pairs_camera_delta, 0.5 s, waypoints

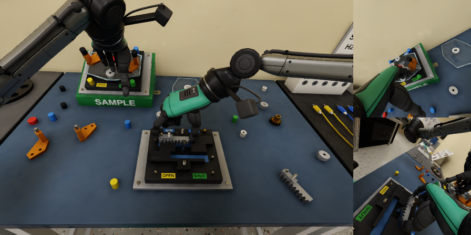R -6 44 423, -14 73 67, -99 -9 -12, 49, tips 16 3 125, 15 89 126, 6 46 63, -10 43 56, -22 42 51. L -138 -102 457, -6 73 68, 27 67 -69, 96, tips 15 12 123, 21 -106 124, 4 -106 125, -13 -107 122, -28 -104 102. Base. Head -16 32. Camera 380, 6 -73 -69

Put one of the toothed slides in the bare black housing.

R: position x=+0 y=-1 z=+0 rotation rx=+0.0 ry=-0.2 rz=-0.2 grip=+8 thumb thumb_x=-1 thumb_y=-6 thumb_z=+0 index index_x=+0 index_y=+6 index_z=+0 middle middle_x=+0 middle_y=-1 middle_z=+2 ring ring_x=+0 ring_y=-1 ring_z=+1 little little_x=+0 little_y=+0 little_z=+0 | L: position x=+0 y=+0 z=+0 thumb thumb_x=+0 thumb_y=+0 thumb_z=+0 middle middle_x=+0 middle_y=-1 middle_z=+0 | base forward=+0 left=+0 turn_left=+0.0 | head pan=-0.2 tilt=-0.1
